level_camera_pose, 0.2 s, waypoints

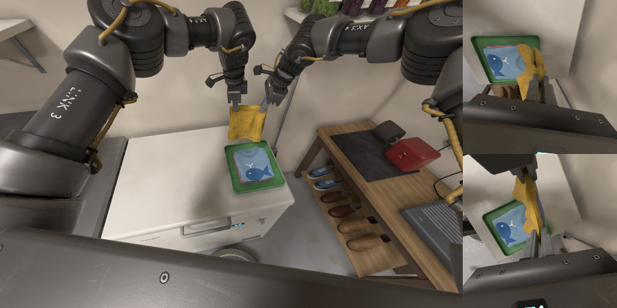R 125 383 536, -30 94 15, 3 -15 99, 7. L 18 383 541, 6 99 15, 4 -15 99, 7. Base. Camera 674, 0 79 61, 100 0 0
R531596384470594515503485599007 L505596385506599515504485599007 B500500500

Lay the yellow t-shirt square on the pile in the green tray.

R533596389469594513490483598007 L507596386504598517489484598006
